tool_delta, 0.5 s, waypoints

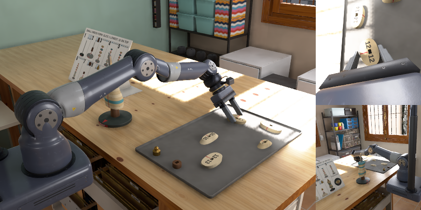R 298 625 1195, 52 77 -38, -59 -1 -81, 59. Base. Camera 647, -1 43 90, 100 3 0

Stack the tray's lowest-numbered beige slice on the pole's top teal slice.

R512500486501500499496 B500500500
